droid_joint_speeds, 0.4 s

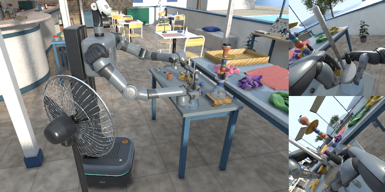R joints 35 9 -12 58 95 -42 12, 698 28 846, -6 99 -9, 99 5 -12, 81, tips 16 -6 124, 28 98 124, 6 83 124, -16 87 121. L joints 48 36 -45 86 49 -59 40, 688 65 886, -7 -25 -97, -97 24 0, 18, tips 17 -29 123, 25 -63 124, 6 -64 124, -13 -41 58. Torso joints 620. Base. Camera 456 -1365 1492, -7 89 -45, 100 8 -1

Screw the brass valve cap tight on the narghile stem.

[0.00, 0.00, 0.00, 0.00, 0.00, 0.00, 0.00, 0.32, 0.000, 0.000, 0.000, 0.000, 0.000, 0.000, 0.000, 0.000, 0.000, 0.000, 0.000, 0.000, 0.01, 0.01, 0.01, -0.02, 0.07, 0.02, -0.09, 0.96, -0.001, 0.004, 0.002, 0.000, 0.000, 0.000, 0.000, 0.000, 0.000, 0.000, -0.002, -0.003, 0.000, 0.000, 0.000, 0.000]
